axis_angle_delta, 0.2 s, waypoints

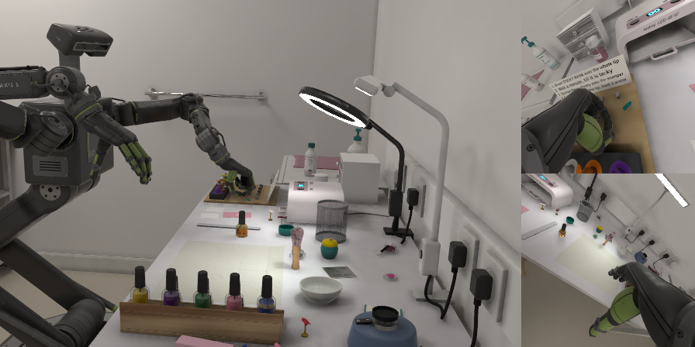R 342 -477 203, 0 0 -100, 100 0 0, 96, tips 15 -12 123, 21 106 124, 4 106 125, -13 107 122, -28 104 102. L 532 140 6, 8 -13 -99, -94 -35 -3, 0, tips 18 -40 106, 19 -54 107, 7 -44 70, -10 -41 62, -22 -40 56. Base. Camera 741 -1560 455, -9 97 -21, 100 9 3

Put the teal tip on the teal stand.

right position: 0.0 0.0 0.0; rotation: -0.88 -0.47 -0.07 0.1
left position: 0.3 -0.4 1.2; rotation: -0.03 0.06 1.00 3.6; thumb: 0.0 0.5 0.0; index: -0.1 -0.6 0.1; middle: 0.0 0.0 0.1; ring: 0.0 0.0 0.1; little: 0.0 0.0 0.1
base: 0.0 0.0 0.0
